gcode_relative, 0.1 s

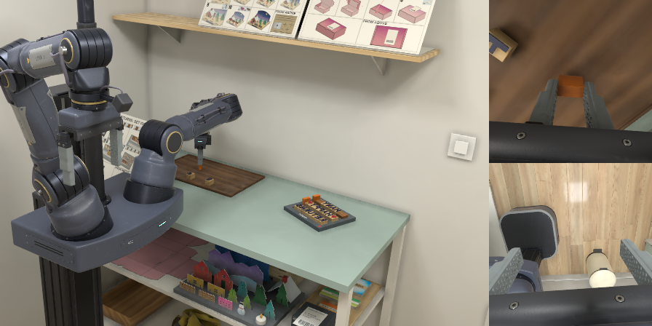R 387 -401 501, 0 0 -100, 0 -100 0, 110. L -142 715 52, 0 0 -100, -54 84 0, 28. Base. Camera 1102 -1085 892, -46 81 -36, 86 51 5

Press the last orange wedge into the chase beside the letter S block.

T2 G91 G1 X1.4 Y-0.4 Z11.0 A0.0 B0.0 C0.0 S18.0
